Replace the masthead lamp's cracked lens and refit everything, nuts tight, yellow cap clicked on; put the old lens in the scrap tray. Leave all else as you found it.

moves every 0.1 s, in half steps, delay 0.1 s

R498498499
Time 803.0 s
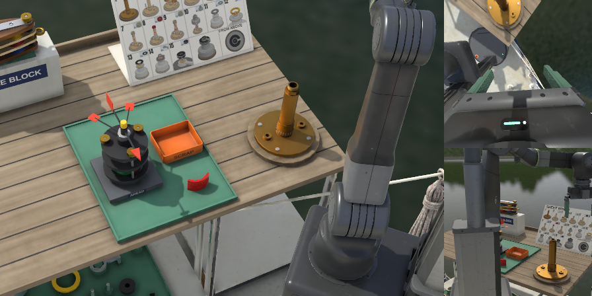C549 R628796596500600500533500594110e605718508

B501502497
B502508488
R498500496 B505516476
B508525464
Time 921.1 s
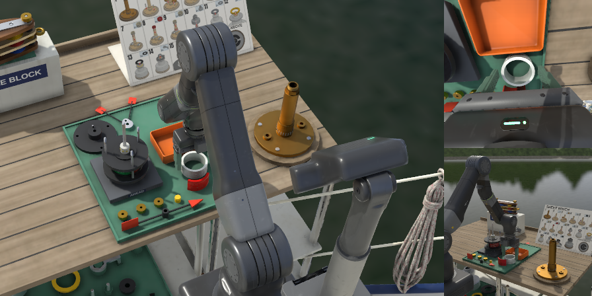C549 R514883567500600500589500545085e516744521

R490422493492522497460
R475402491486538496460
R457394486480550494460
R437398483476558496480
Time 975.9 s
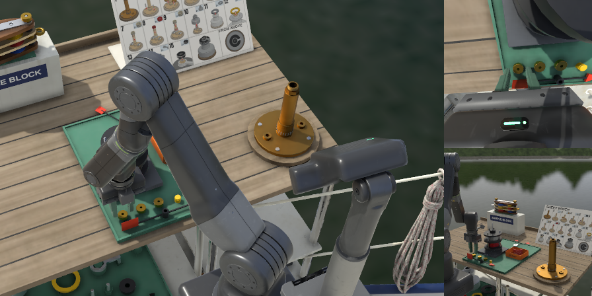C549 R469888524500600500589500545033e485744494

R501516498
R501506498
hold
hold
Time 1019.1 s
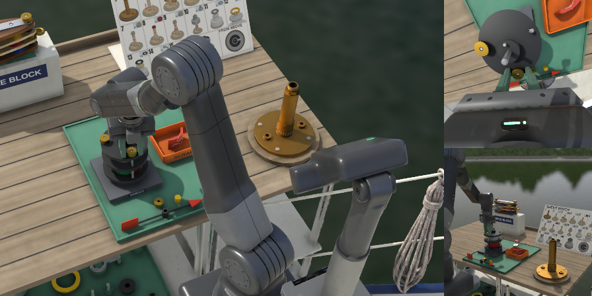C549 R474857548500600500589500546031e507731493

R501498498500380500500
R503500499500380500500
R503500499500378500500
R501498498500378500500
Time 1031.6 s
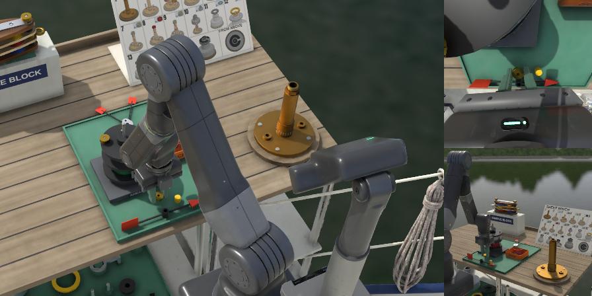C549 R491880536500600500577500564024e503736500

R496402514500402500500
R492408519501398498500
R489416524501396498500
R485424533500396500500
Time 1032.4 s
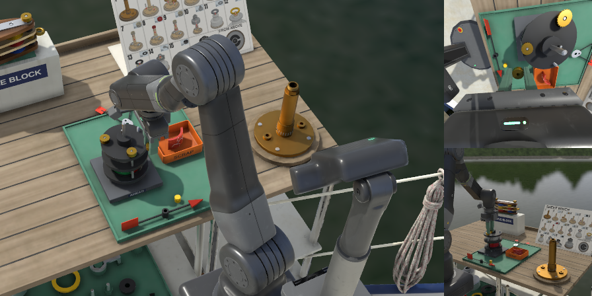C549 R484847553500600500433500574024e516726490

R461490585502400501500
R467514576500416500500
R474528557500438500500
R488528530502466501500
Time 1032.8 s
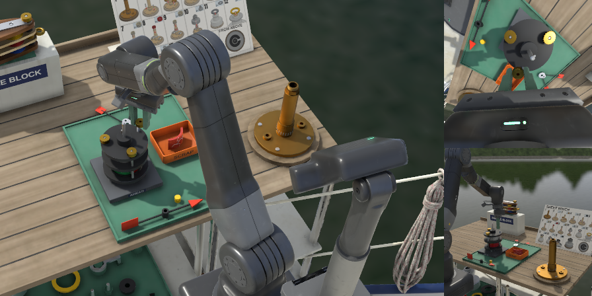C549 R477849567501600499405501530024e509734501

R497520508502482501500
R502512497502458501500
R502510497502426501500
R501508498500410500500
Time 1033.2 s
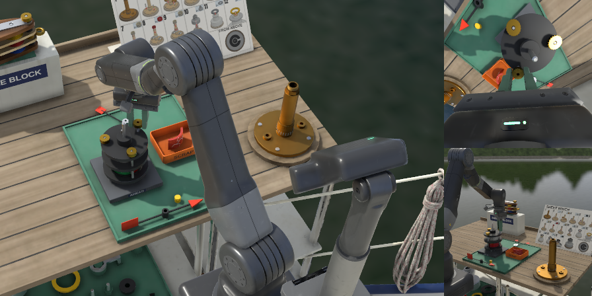C549 R477853568500600500401500489024e508735503

R501508498500414500500
R501506498500446500500
R503500499500480500500
hold
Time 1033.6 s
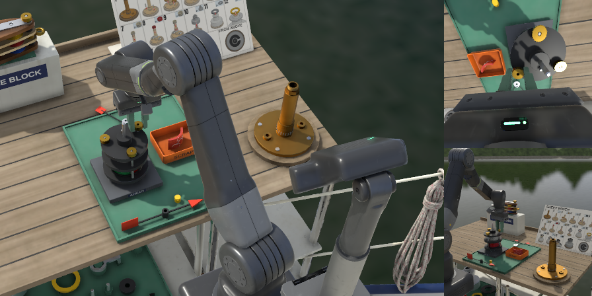C549 R477854568500600500410500457024e507736504

hold
R501506498
R501514498500508500500
R500512500500550500500
R502502501502594501500
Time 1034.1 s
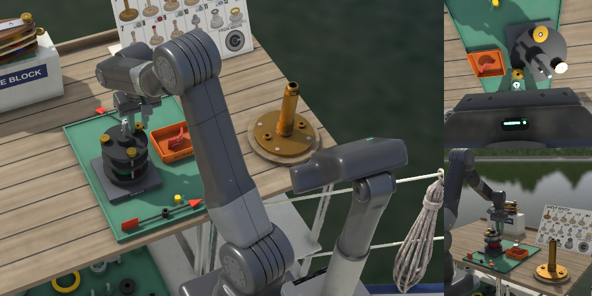C549 R477856568500600500407500463024e506737505

R502502501502616501500
R502502501500622500500
R502502501500624500500
R502502501500624500500
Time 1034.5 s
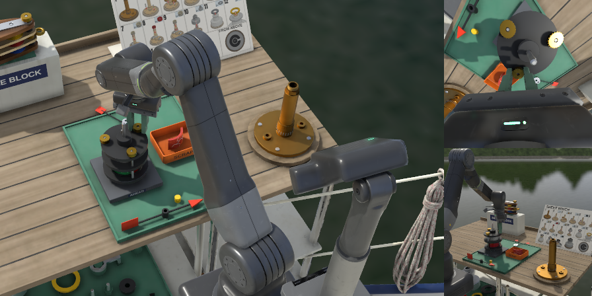C549 R477856568500600500411500545024e506737505

R502502501500622500500
R503502499500622500500
R503502499500624500500
R503502499500624500500
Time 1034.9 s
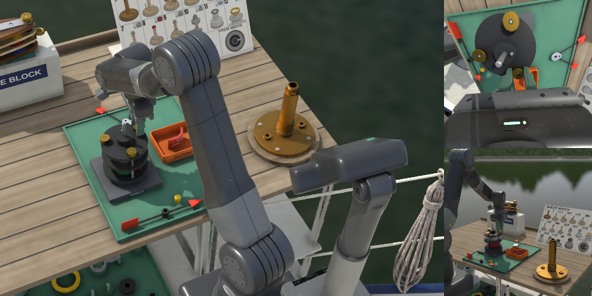C549 R477856568500600500479500598024e506737505

R503502499500622500500
R503502499500622500500
R503502499500624500500
R503502499502624501500
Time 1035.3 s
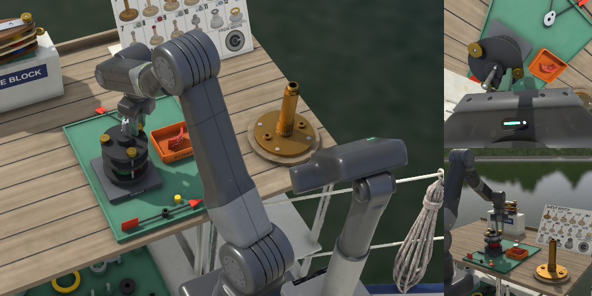C549 R477856568500600500564500577024e506737505

R503502499502622501500
R503502499499622502500
R501502498499622502500
R501502498500624500500
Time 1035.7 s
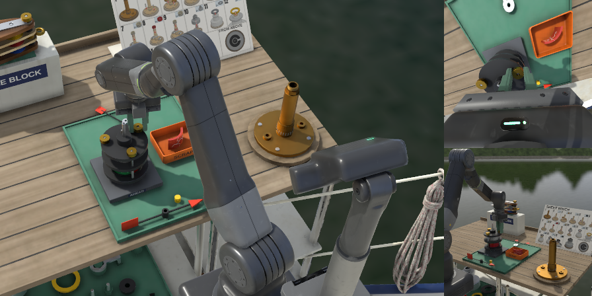C549 R477856568500600500599500487024e506737505

R501502498502624501500
R501502498502622501500
R501502498499622502500
R501502498501624503500
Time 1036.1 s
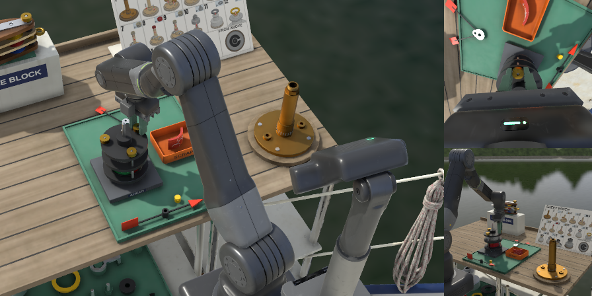C549 R477856568500600500552500414024e506737505

R501502498502624501500
R500502500500622500500
R500502500500622500500
R500502500502614501500
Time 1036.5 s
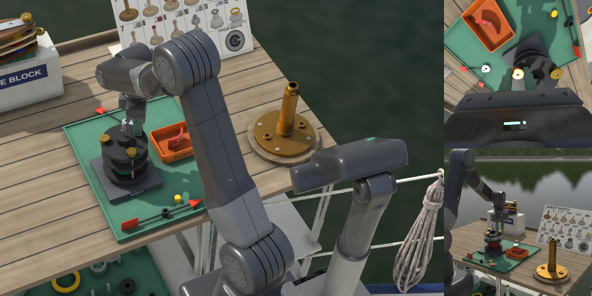C549 R477856568500600500476500403024e506737505

R500502500502574501500
hold
R500502500500506500500
hold
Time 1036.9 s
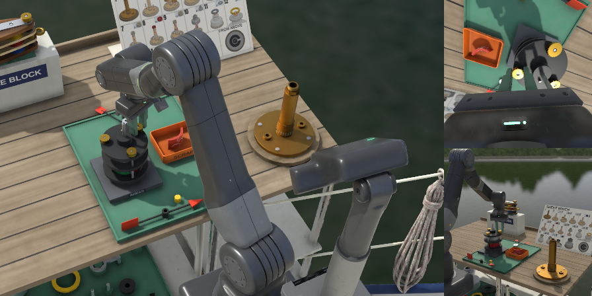C549 R477856568500600500437500422024e506737505

hold
R500502500502500501510
R500502500502500501507
R500502500500500500500
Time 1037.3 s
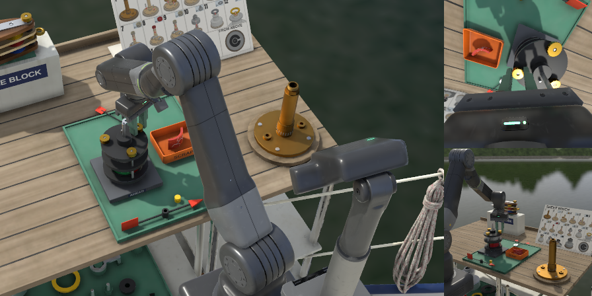C549 R477856568500600500437500422024e506737505

hold
hold
hold
R502496497500492500500
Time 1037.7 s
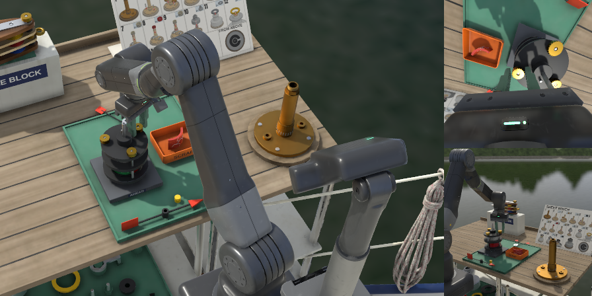C549 R477857568500600500437500422031e506737505

R501498498500450500500
R501498498500406500500
R503498499500384500500
R503498499500380500500
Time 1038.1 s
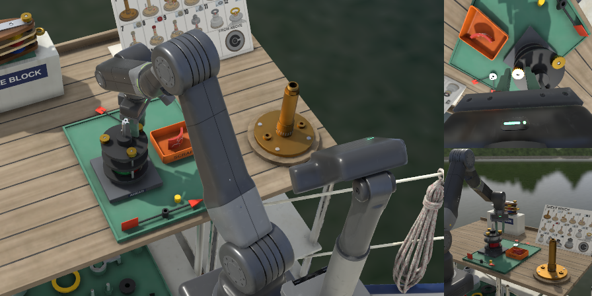C549 R477856568500600500490500401031e506737505

R501500498502378501500
R501500498500378500500
R501498498500378500500
R501498498500378500500
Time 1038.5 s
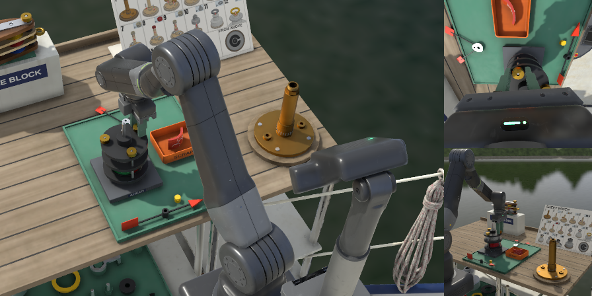C549 R477857568500600500579500439031e506737505

R501498498500380500500
R501498498500380500500
R501500498500378500500
R503500499500378500500
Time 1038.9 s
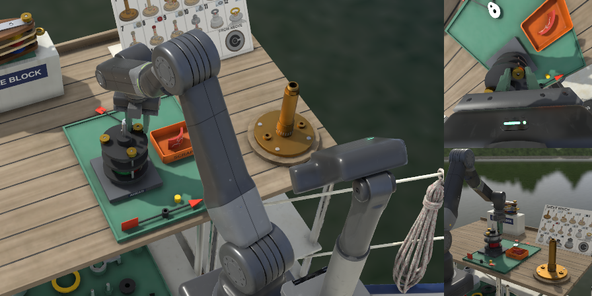C549 R477857568500600500599500512031e506737505

R501498498501378498500
R501498498503380499500
R501498498500380500500
R503498499500378500500
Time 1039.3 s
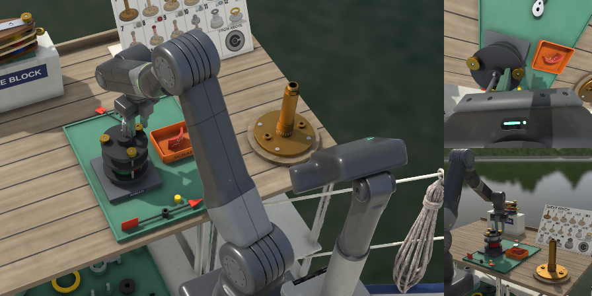C549 R477856568500600500542500591031e506737505

R501500498500378500500
R501500498500380500500
R501498498500380500500
R501498498502378501500
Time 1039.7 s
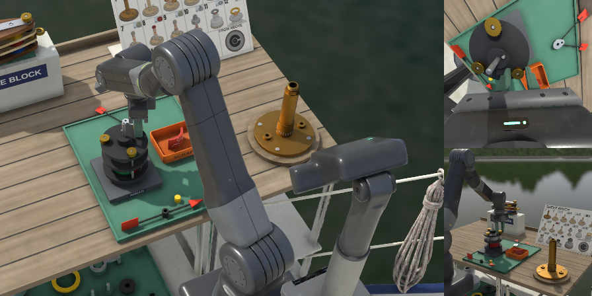C549 R477857568500600500466500594031e506737505

R501498498503378499500
R501498498501378498500
R501498498500378500500
R501500498500380500500
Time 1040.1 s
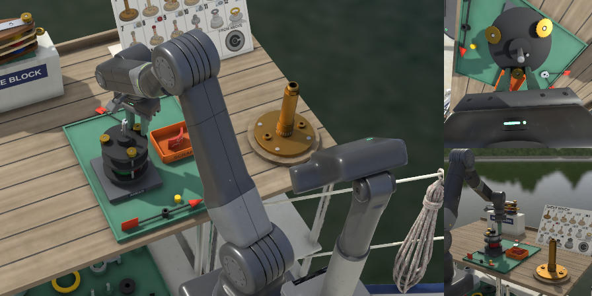C549 R477856568500600500405500531031e506737505

R503498499500380500500
R501498498500386500469
R501498498502428501500
R501500498502474501500
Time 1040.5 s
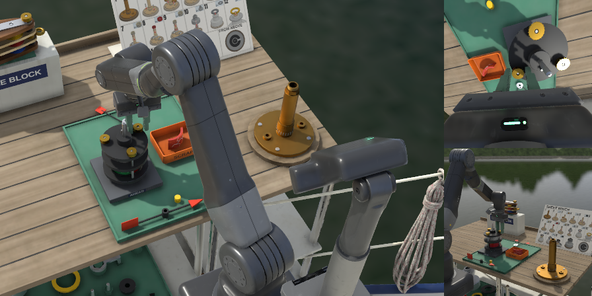C549 R477856568500600500409500458031e506737505

R501498498500496500500
hold
R501498498
R501498498500508500500
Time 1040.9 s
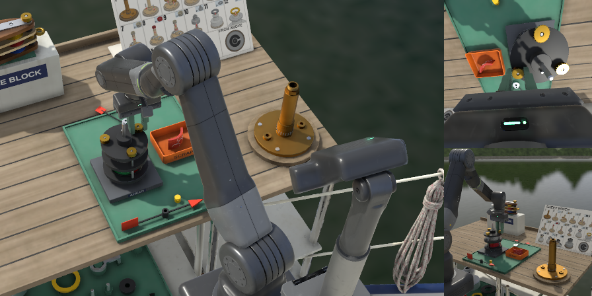C549 R477857568500600500410500457023e506737505

R501498498500550500500
R501498498500596500500
R501498498500618500500
R501498498500620500500
